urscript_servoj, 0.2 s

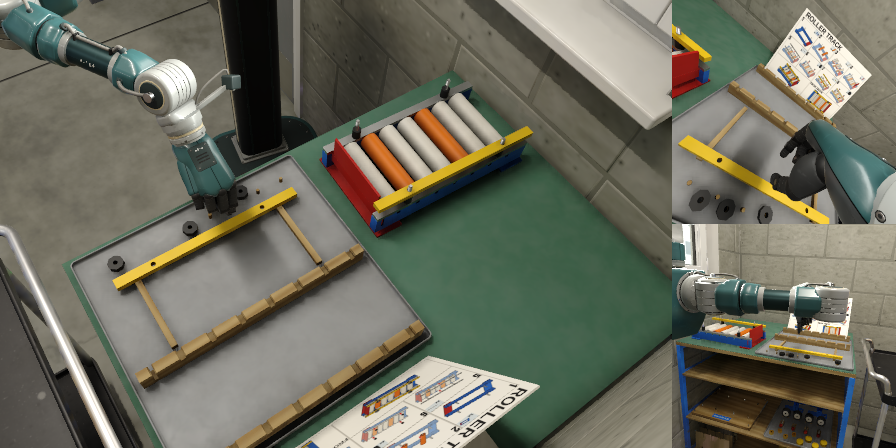R joints 93 73 -92 113 71 -58 36, 540 -262 132, 0 1 -100, 98 18 1, 15, tips 15 26 125, 15 68 126, 6 44 74, -10 40 66, -22 39 59. Torso joints 639. Base. Camera 1122 -354 1013, -45 25 -86, 40 91 5
servoj([1.6240, 1.2722, -1.6077, 1.9730, 1.2317, -1.0201, 0.6215])
rq_move(215)
set_thumb([0.015, 0.026, 0.125])
set_index([0.015, 0.068, 0.126])
set_middle([0.006, 0.044, 0.074])
set_ring([-0.010, 0.040, 0.066])
set_little([-0.022, 0.039, 0.059])
set_torso([0.639])
set_base([0.000, 0.000, 0.0000])

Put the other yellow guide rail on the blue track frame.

servoj([1.5548, 1.3281, -1.6254, 1.9388, 1.2259, -0.9284, 0.5366])
rq_move(216)
set_thumb([0.015, 0.025, 0.125])
set_middle([0.006, 0.043, 0.074])
set_little([-0.021, 0.039, 0.059])
set_base([0.000, 0.000, 0.0003])
